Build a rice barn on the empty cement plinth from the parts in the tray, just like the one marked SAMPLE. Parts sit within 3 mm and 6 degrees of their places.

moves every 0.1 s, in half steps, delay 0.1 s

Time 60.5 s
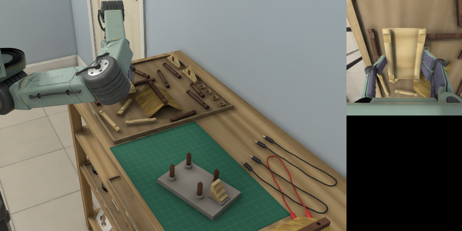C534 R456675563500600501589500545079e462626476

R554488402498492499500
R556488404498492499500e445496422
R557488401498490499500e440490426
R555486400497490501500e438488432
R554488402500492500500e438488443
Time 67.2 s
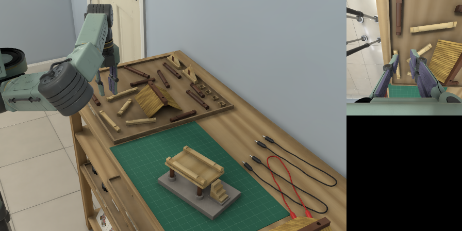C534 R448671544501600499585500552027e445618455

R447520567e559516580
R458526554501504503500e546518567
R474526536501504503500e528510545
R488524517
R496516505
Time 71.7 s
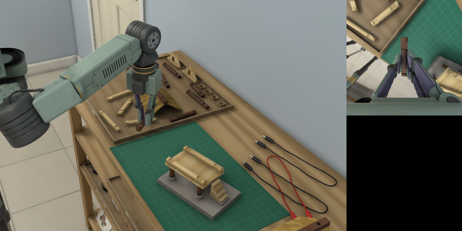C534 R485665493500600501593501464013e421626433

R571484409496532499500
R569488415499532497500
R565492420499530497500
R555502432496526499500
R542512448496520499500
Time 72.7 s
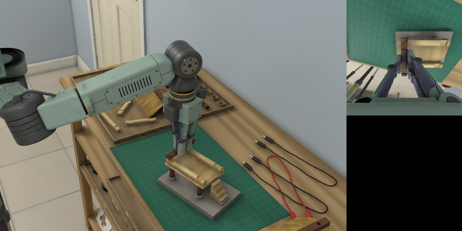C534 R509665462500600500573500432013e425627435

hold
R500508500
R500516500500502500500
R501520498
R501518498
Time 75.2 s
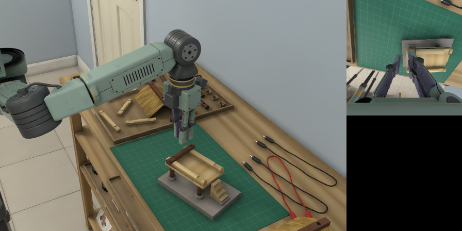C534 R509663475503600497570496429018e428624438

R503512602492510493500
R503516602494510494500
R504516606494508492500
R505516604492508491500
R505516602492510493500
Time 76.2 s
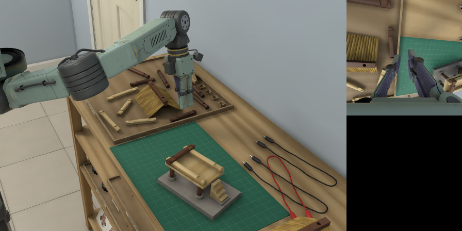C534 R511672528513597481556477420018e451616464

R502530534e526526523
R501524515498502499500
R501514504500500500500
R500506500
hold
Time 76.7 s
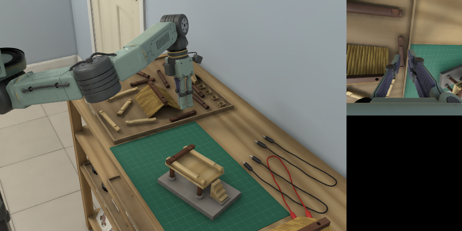C534 R512678535514597478553474420018e457622470

hold
R500502500
R499518497
R497536497
R499536497
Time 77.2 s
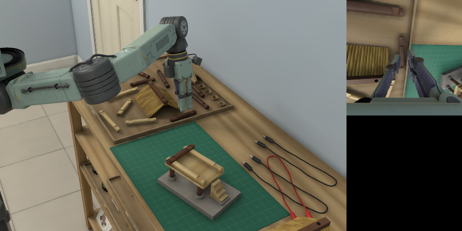C534 R512680534514597479553474419018e457622470

R498526499
R500516500
R500514500
hold
R499504502
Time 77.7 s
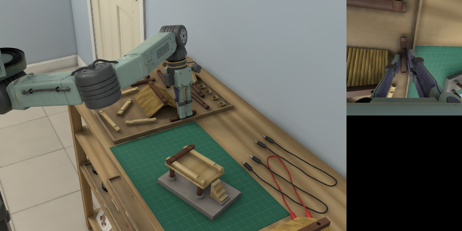C534 R511686534514597479554474420018e458625469

R499502502
R499502502
R497500501
R497500501500500500494
hold
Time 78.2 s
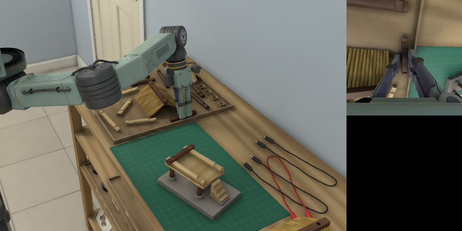C534 R511686535514597479554474420018e458625469

hold
hold
hold
hold
R500488500
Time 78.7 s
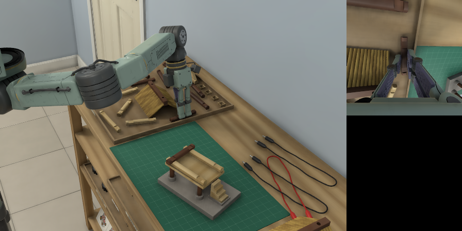C534 R511686535514597479553474420014e458625469

R501472498
R504448482500498500500
R506434462500496500500
R510432436500494500500
R514442416500494500500
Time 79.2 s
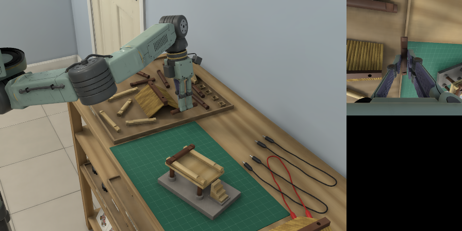C534 R512675529515597479555474421014e455621467

R516456404500492500500
R518464397498492499500
R517472394498494499500
R516478396500494500500
R517482394500492500500
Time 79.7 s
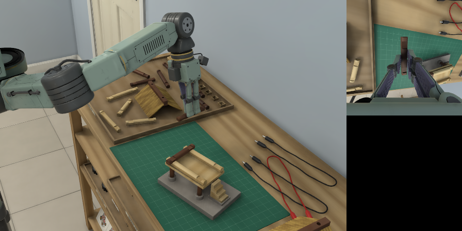C534 R516664503517597480560474425014e444618454

R517486392500492500500
R517488394498492499500
R517488392498494499500
R519488395500494500500
R517490392500494500500
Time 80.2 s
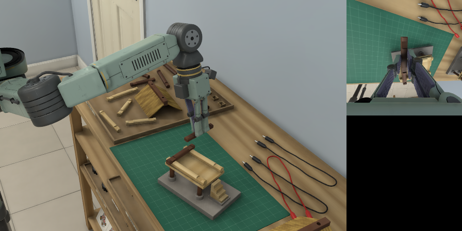C534 R521660474518597481565474429014e433620443

R516494396498492499500
R516500402498492499500
R512510422
R509518440498498499500
R506520468498498499500
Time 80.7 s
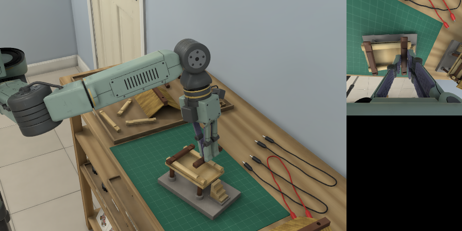C534 R525661449519597482569474433014e429623438

R503518490
R501510498
R500504500
hold
hold
R500508500
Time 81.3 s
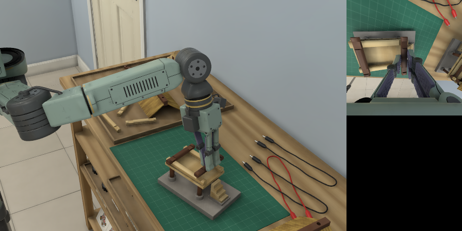C534 R525664446519596482570474433014e428625437

R500518500
R500520500
R500518500
R500512500
R500508500
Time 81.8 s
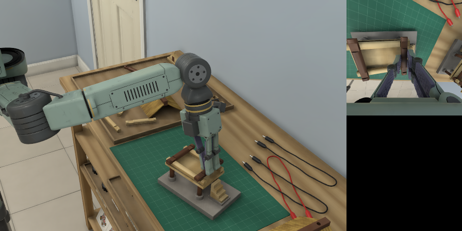C534 R525668447519596482570474433014e428627436

R500504500
hold
hold
R500504500500500500505
hold
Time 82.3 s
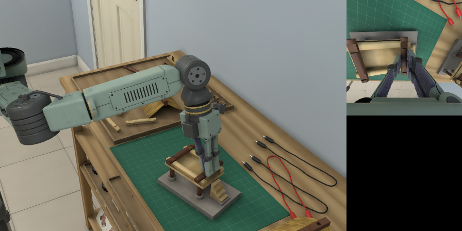C534 R525668447519596482570473433014e428627436

hold
hold
R500492500
R500478500e503498503
R498468512500502500503
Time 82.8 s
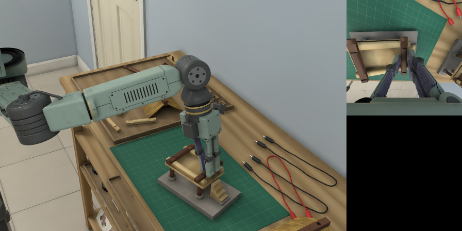C534 R525668446519596482570473433019e428627436

R495464530501508503500
R492468558501516503500
R488482584503526503500
R485494606503534503500
R486502611503536503500
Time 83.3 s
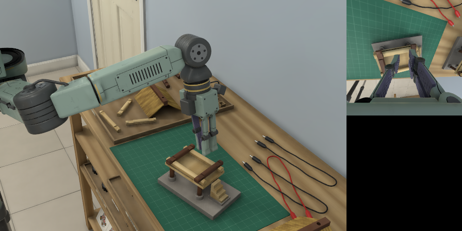C534 R523661461515597481559476423022e431623440

R483506612505536504500
R483508612506536502500
R484508610506536502500
R483510612506536502500
R484508610506536502500
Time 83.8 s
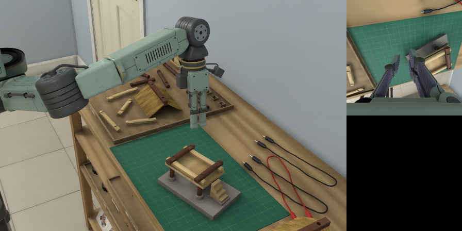C534 R519662491507598481531480407022e441619450

R485508615506538502500
R485508615506536502500
R484510610506536500500
R483510612506536500500
R486508611506536500500
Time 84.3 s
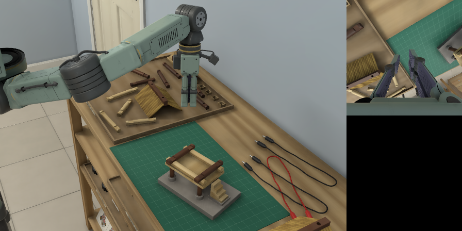C534 R514665521500599485499485401022e452618464

R485508615506536500500
R485510615507536498500
R486508611507536498500
R483508612505538497500
R485508613505536497500
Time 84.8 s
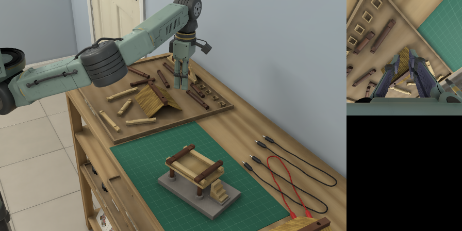C534 R510667551496599490466490407022e460617482

R483508612505536497500
R486508611506536495500
R485510613506536495500
R485510613506536495500
R485510613506536495500
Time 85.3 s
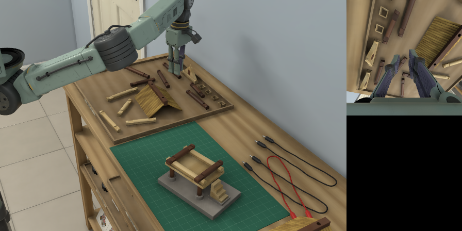C534 R506669581496600495437494423022e465617503

R484512610506536495500
R485516606504534495500
R487520593504530495500
R491526575503526497500
R496530547503518497500
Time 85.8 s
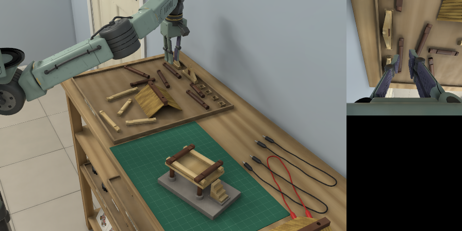C534 R502674609499600499416499446022e465620526

R497526522
R500516506
R500508500
hold
hold
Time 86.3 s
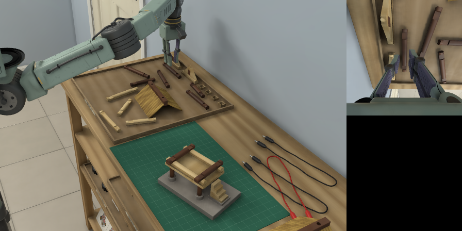C534 R502678613500600500413500450022e465622531

hold
hold
R500522500
R500542500
R500544500
R500528500
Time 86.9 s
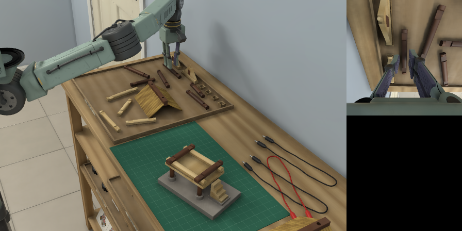C534 R502683613500600500413500450022e466624530

R500514500
R500508500
hold
R501502498
R501500498500502500478
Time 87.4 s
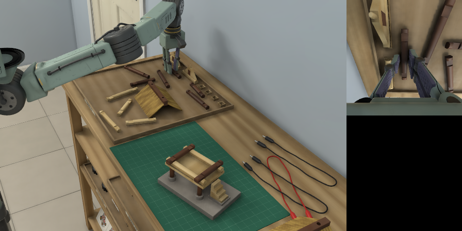C534 R502687613500600500413500450022e466626530

R500500500
R500500500500500500500
hold
hold
hold
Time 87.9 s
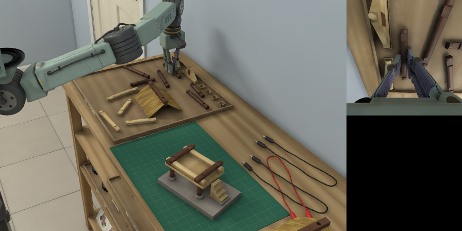C534 R502687613500600500413500451014e466626530

hold
hold
hold
hold
R501488498
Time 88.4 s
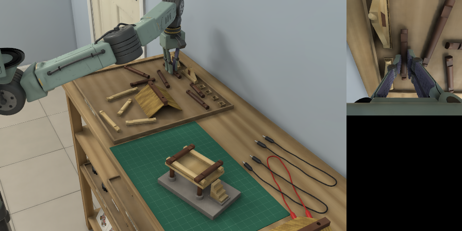C534 R502687613500600500413500451013e466626530

R501474492
R504464468500498500500
R508462442500496500500e504482447
R512466418500496500500e506486422
R515470400499494502500e509500406
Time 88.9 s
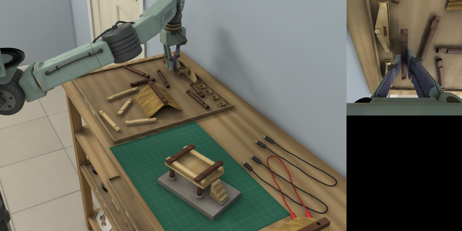C534 R502681606501600500414501449013e466623523

R515476394499494502500e505504405
R515482394499494502500
R516484390497494501500
R516482392499494502500
R515484394499494502500
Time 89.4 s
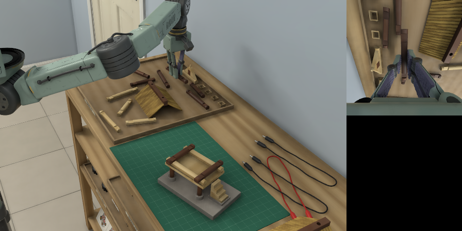C534 R507674578501600500417501445013e466621498

R516484390499494502500
R514484391498494499500
R516484392498494499500
R516484392499494502500
R515484394499494502500
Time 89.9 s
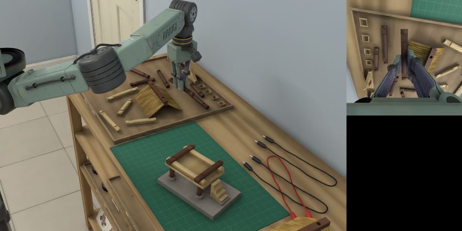C534 R511670549501600500420501440013e459619476

R516484390498494499500
R516484392498494499500e468506444
R516484390500494500500
R516484392499494502500
R516484392500494500500
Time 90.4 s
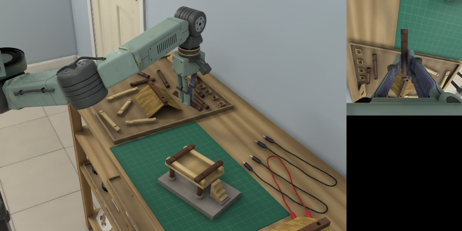C534 R515666520500600500423501436013e450620459

R514484389498494499500
R516484392498494499500
R516484392500494500500
R515486394500494500500
R516486392498494499500e478496483
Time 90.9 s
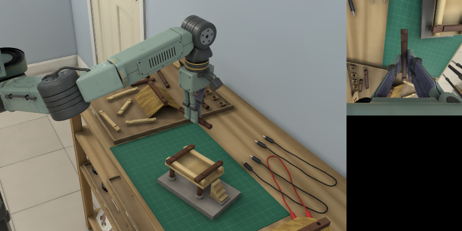C534 R519661491500600501427501431013e441621449

R514488395498494499500e483494488
R513494401498494499500
R512506416
R509516438498496499500
R506520466
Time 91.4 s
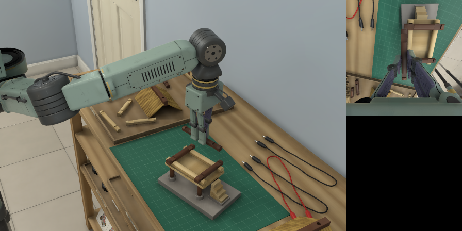C534 R522659465500600500431501428013e437621446

R502518486
R501512498
hold
hold
hold
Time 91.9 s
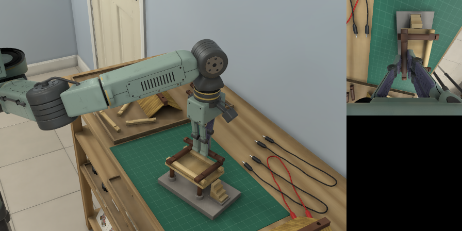C534 R523663460501600499432500427013e437623444

R500508500502500501500
R498516499
R498520499
R499516502
R500512500
R500510500
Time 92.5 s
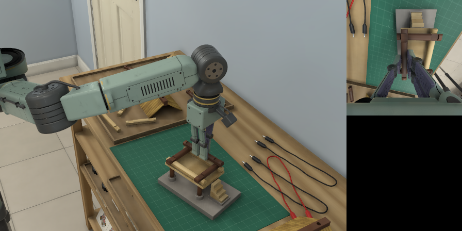C534 R523667460500600500432500427013e436625443

hold
hold
hold
R500504500500500500510
R500504500500500500509
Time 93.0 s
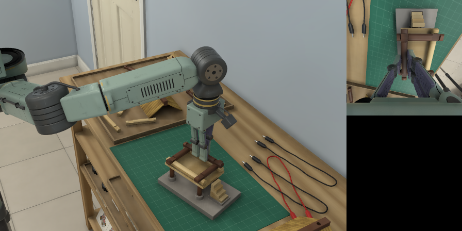C534 R523667460500600500432501427013e436625443

hold
hold
R500492500
R500480500
R501470509500500500510
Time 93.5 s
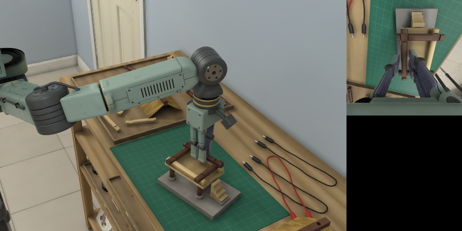C534 R523667460500600500432500427022e436625443

R501466523
R502472547500504500500
R502486574499506502500
R504496594499508502500
R505506602500508500500
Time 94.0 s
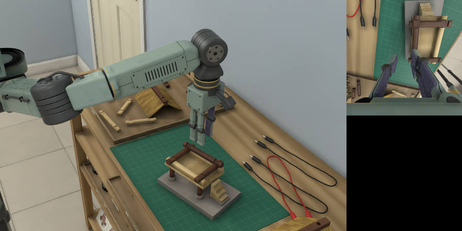C534 R523661472500600500430500429032e439622447

R504512606500508500500
R503514608500508500500
R505514609500510500500
R505514604502510501500
R505516604503508499500
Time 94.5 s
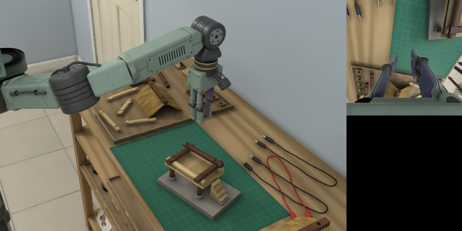C534 R525664500500600500424499435032e447620456

R503516604501508498500
R503514604500508500500
R504514606500508500500
R505516604500508500500
R505516604500508500500
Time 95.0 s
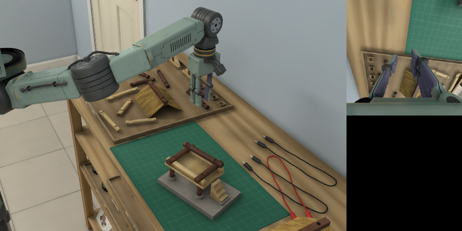C534 R525668528500600499419499441032e456620470

R505520604503508499500
R503524595501508498500
R502526578501508498500
R501530561
R502530540502504501500
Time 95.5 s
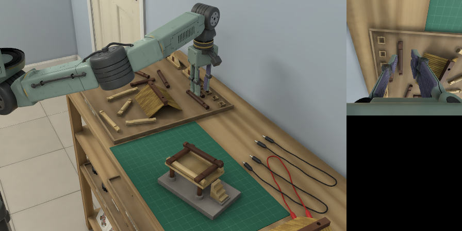C534 R526674553500600500415500447032e464622487

R501524517
R501516504
hold
hold
hold
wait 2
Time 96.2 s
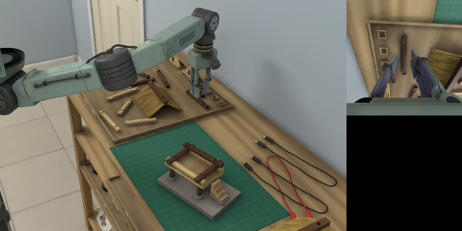C534 R527678557500600500414500448032e466625490

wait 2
R499520497
R499542497498500499500
R501544498
R500528500
R498516499
